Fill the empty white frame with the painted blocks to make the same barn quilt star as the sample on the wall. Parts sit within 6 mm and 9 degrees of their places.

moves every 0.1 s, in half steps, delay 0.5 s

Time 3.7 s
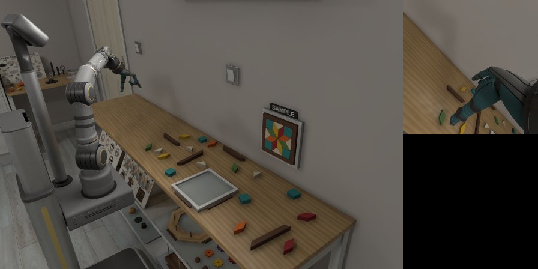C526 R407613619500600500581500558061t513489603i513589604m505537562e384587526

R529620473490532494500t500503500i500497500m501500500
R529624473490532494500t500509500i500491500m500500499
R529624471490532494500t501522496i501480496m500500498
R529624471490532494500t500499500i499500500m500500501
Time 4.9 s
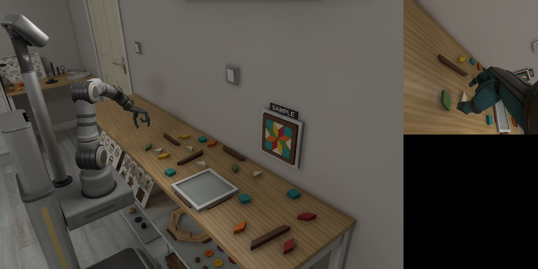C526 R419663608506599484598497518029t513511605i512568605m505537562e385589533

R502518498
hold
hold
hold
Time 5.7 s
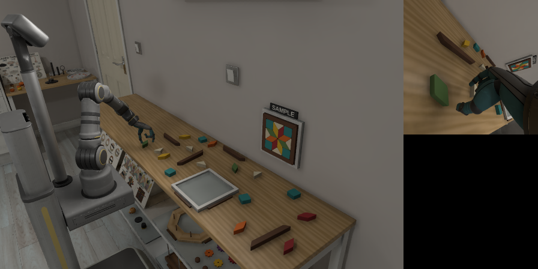C526 R422681605505598479600496505031t513510604i513569605m505537562e387593545

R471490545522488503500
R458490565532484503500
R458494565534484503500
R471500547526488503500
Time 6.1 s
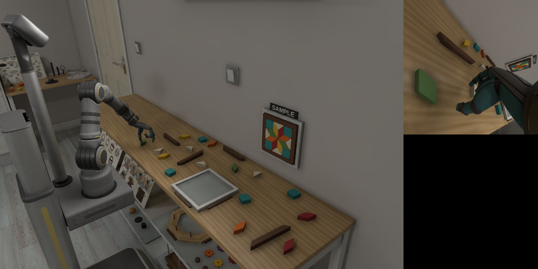C526 R422681605505598479600497505031t513510604i513569605m505537562e387593545

R483504524514494502500
R496506508
hold
hold
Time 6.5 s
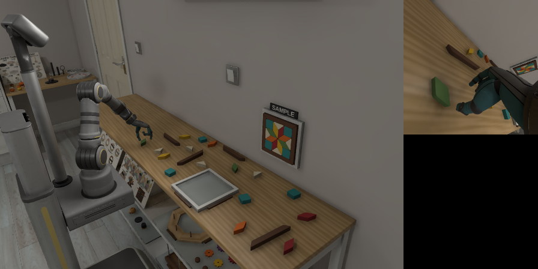C526 R417680612504600492599497511031t513510604i513569605m505537562e386592544

hold
R502500498
hold
hold
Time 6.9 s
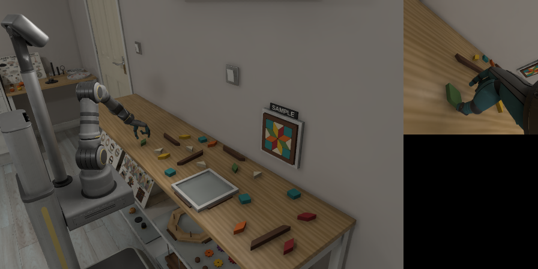C526 R414681617504600500599496515031t513510604i513569605m505537562e385592544

hold
hold
hold
R502498498
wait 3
R500494504500498500500
R496490508
R494490512500496500500
R494496512500496500500
R496502510
R498506504
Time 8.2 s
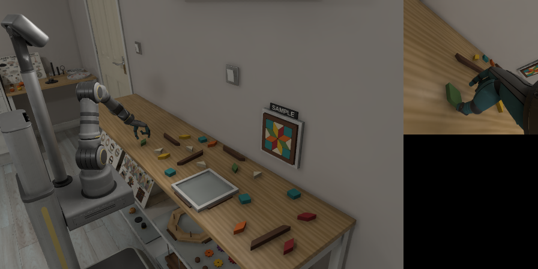C526 R414681617504600500599497515031t513510604i513569605m505537562e385592544

hold
R502504498
hold
hold
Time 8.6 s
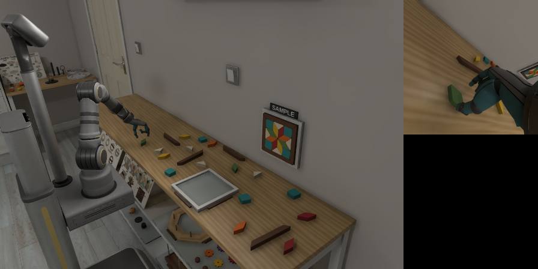C526 R413680619504600500599496517031t513510604i513569605m505537562e385593545

hold
hold
hold
R502512500t500506500i500495500
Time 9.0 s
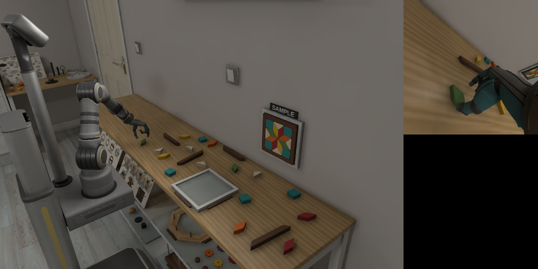C526 R412681619504600500598496517031t513510604i513569605m505537562e385593545

R502526500500498500500
R502536500i500495500
R502536500t500504500i500495500
R502526500t500504500i500495500
R502516500t500504500i500495500
R500508498t500504500i500495500
Rt500504500i500495500
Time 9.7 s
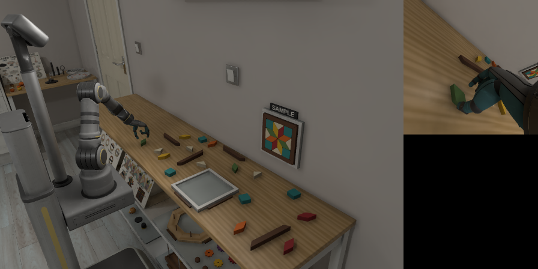C526 R413682619504600500598496517026t513513605i513566605m505537562e385593546

Rt500504500i500495500
Rt500501500i500499500
Rt500504499i501496499m500500499
Rt500506498i501494498m500500497
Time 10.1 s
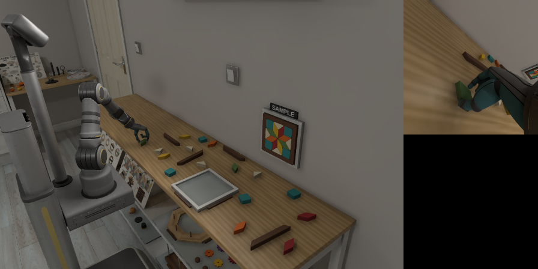C526 R413687620504600500598496518018t513518605i513560605m505537562e385595549

Rt500507498i501493498
Rt500507499m500500497
R502494500m500500497
R502486500
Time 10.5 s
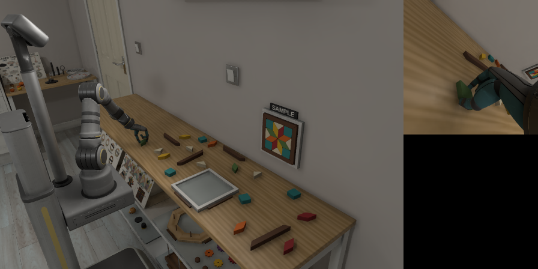C526 R412688619504600500598496518015t513520605i513558606m505537562e385595549

R504474498m500500497
R506466494
R512460494
R522458495500498500500
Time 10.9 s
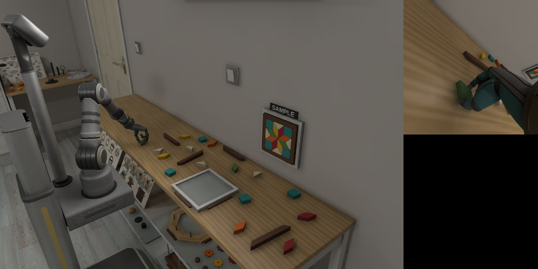C526 R412688619504600500598496518014t513520604i513556605m505537559e385595549

R534462493500496500500
R544468483500494500500
R555478475500492500500
R561486475500492500500
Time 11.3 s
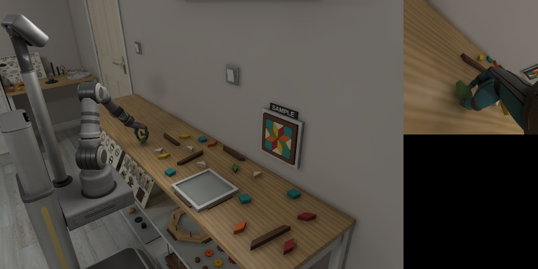C526 R413684619504600500598496518014t513520605i513556605m505537556e385594547

R568494482500492500500
R576498488500492500500
R584498490500490500500
R592498488500490500500
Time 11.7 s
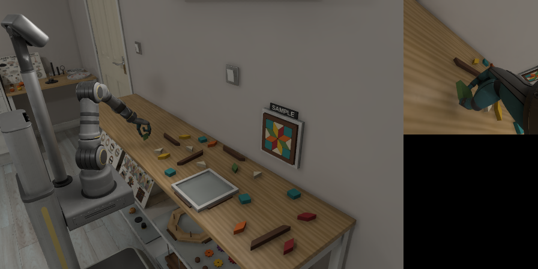C526 R418678618504600500598496520014t513520605i513556605m505537556e386592543

R596498482502490500500
R601500474502492500500
R605500464502492500500t501507499i500494499
R607500457500492500500
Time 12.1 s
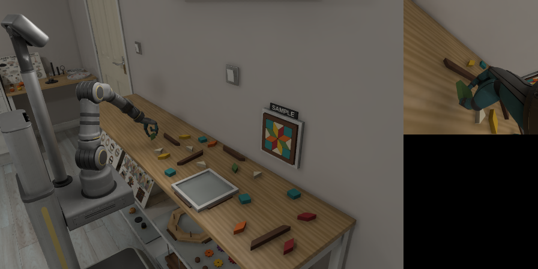C526 R430677615504600500597496525014t513520605i513556605m505537556e388591540

R609500445500492500500
R612498435500492500500
R610498425500492500500
R606498414500490500500
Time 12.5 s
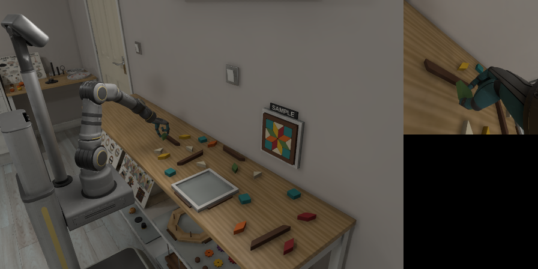C526 R445677612503600501595496530014t513520605i513556605m505537556e391591539

R600498404500490500500
R595498394502490498500
R587498386502492498500
R577500382500492498500
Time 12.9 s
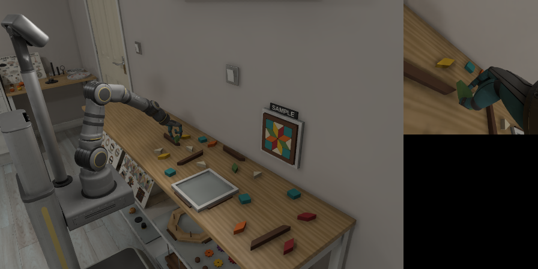C526 R464677603503600501594497535013t513521605i512557605m505537555e396591538

R567500380500492500500
R557500377500490500500
R545498377500490500500
R535498379500490500500
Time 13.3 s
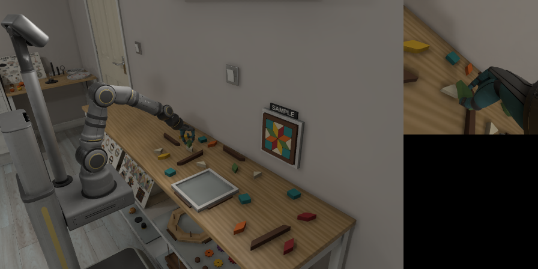C526 R480677588503600501592497540013t513521605i512557605m505537555e401591534

R525498383500492500500
R517500388500492500500
R507500394500492500500
R498500400500490500500
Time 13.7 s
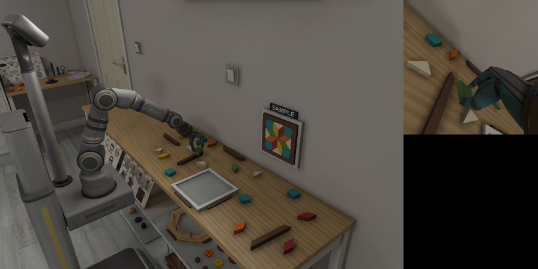C526 R491677568503600502590496544013t513521605i512557605m505537555e406591525

R492500406500490500500
R488500414500490500500
R490500422500490500500
R498500428498492500500
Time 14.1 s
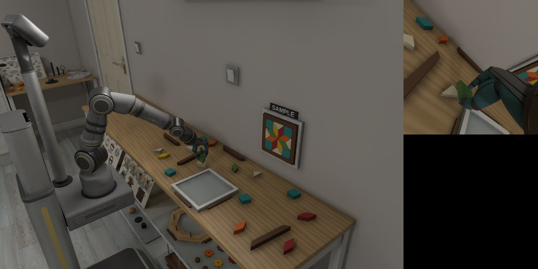C526 R496677549503600502587496548013t513521605i512557605m505537555e408592514

R508500432498492500500
R515500438500492502500
R515504448500494502500
R507508462500496502500
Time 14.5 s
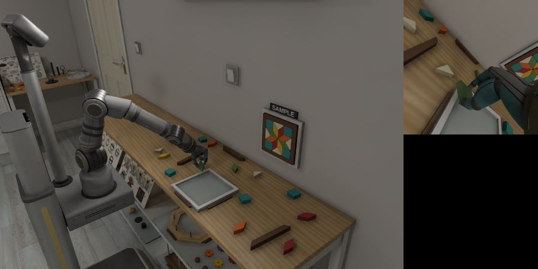C526 R494677533503600502585496553013t513521605i512557605m505537555e406592507

R499512478
R496514490500498500500
R498514498
R500510500
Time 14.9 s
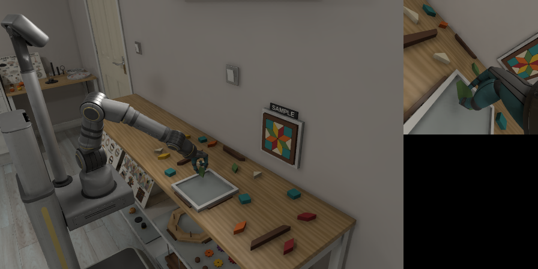C526 R496677522503600502582496557013t513521605i512557605m505537555e406593502

R500506500
hold
hold
hold
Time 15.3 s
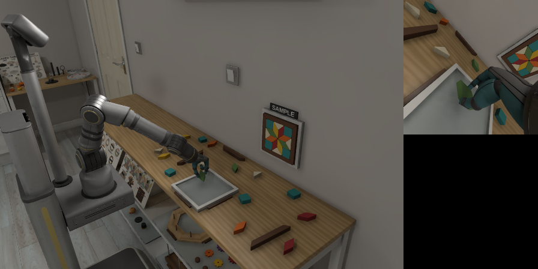C526 R496679518503600502581497559013t513521605i512557605m505537555e407594499

hold
hold
hold
hold
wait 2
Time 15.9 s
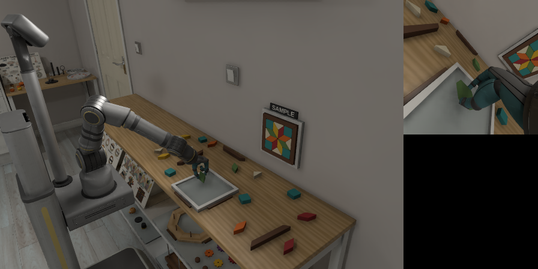C526 R496680518503600502581496559013t513521605i512557605m505537555e407594498

R500500502
Rt499506499
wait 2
R500512502498498498500
R500522502
R500530502
R500528500498500500500
R500520500
R500514500
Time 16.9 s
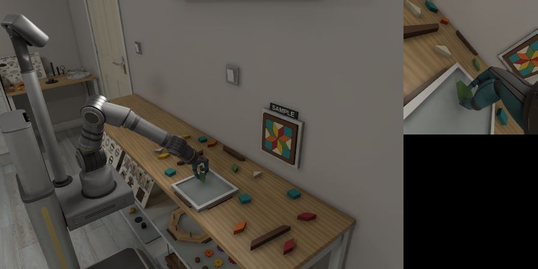C526 R495680519503600502581496559014t512521605i512557605m505537555e407594498

hold
Rt501506498
hold
hold
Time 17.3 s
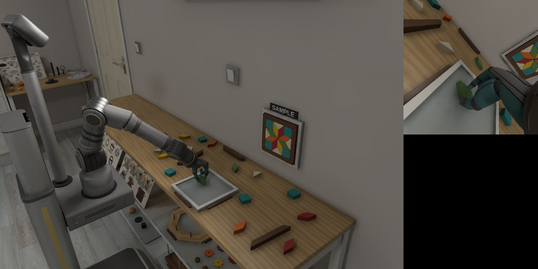C526 R495684519504600501580496559014t512521605i512557605m505537555e409596496

Rt501503500i501497500
R502502500t500500501i500500501
R502500500t500499501i500501500
R502498500t500498500i500501499
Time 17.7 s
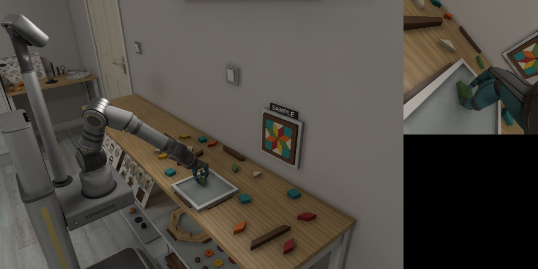C526 R495686519504600501580497559013t512521605i512557605m505537555e410596496

R500490500t500498499i500502499
R500480502t500497500i500503500
R504470504t500493500i500508500m500500503
R510464508500502500500t500491500i500509500m500500505
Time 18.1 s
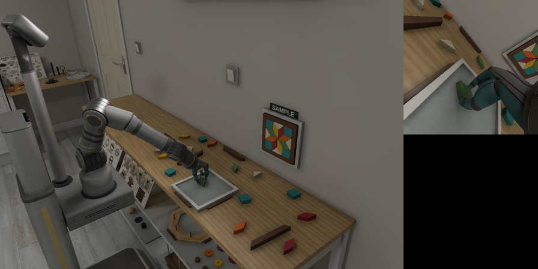C526 R495686519504600501580497559015t512520605i513558606m505537555e410596496

R524462517500504500500t500493500m500500505
R539464527500508500500m500500504
R559476539500512500500
R575488552500514500500
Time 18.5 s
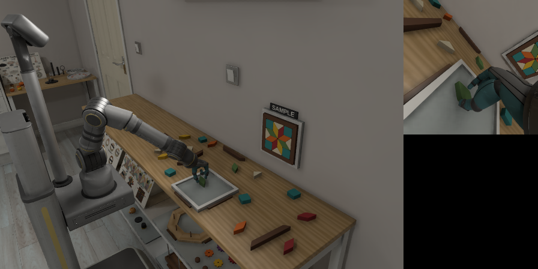C526 R495684519504600501580497559019t512517605i512560605m505537555e409596496

R587496562500518500500m500500501
R594498566500520500500
R598500570500520498500
R598500568500520498500
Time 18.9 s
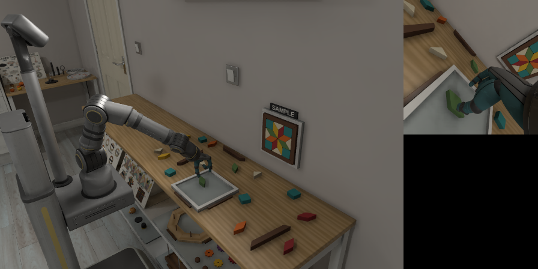C526 R500678522504600501582497557030t512510605i512568605m505537561e409595500

R592500566500520498500
R585502560500518498500
R567510548500514498500
R547518533500510498500
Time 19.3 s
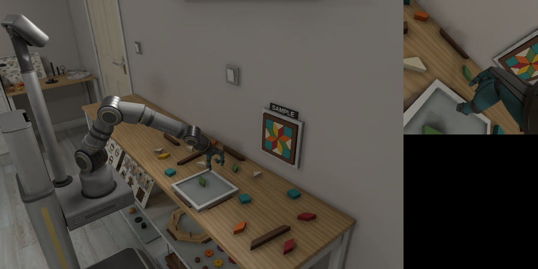C526 R514677531503600501587497549031t512509605i512568605m505537562e418598505

R526522517
R512520506
hold
R500508500
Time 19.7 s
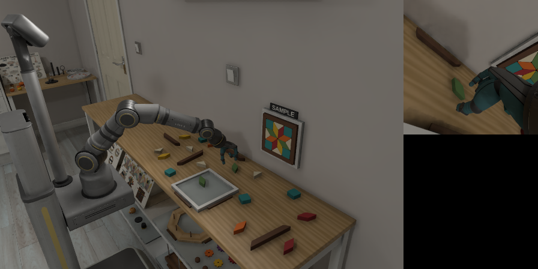C526 R529677542503600501592497539031t512509605i512568605m505537562e430606515

hold
hold
hold
hold
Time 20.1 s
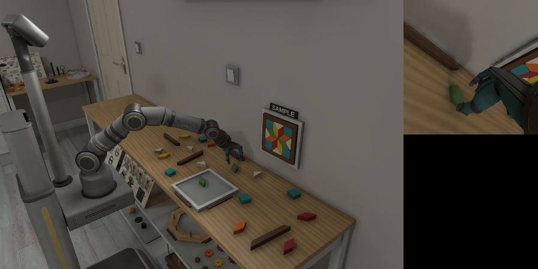C526 R533680546504600501593496536031t512509605i512568605m505537562e434611519

hold
R500512498t500504500i500495500
R500524496
R500534496t500504500i500495500
R500534498t500504500i500495500
R500524500t500504500i500495500
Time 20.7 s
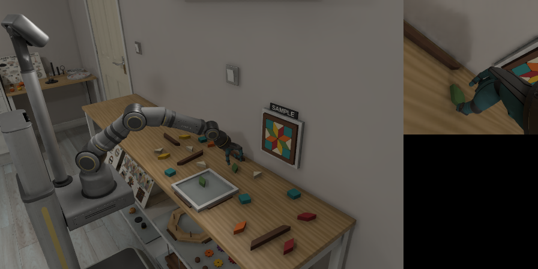C526 R533681546504600501593496536031t512509605i512568605m505537562e435611519

R500516500t500505500i500495500
Rt500505500i500495500
R500504500t500505500i500495500
Rt500506500i500495500
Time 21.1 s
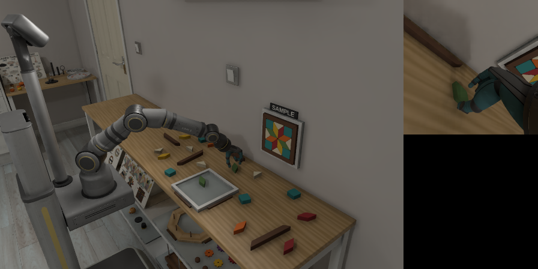C526 R533685545504600501593496536025t512513605i513564605m505537562e435612519

Rt500503500i500499500
Rt501505499i501496499m500500499
Rt501507498i501493498m500500497
hold
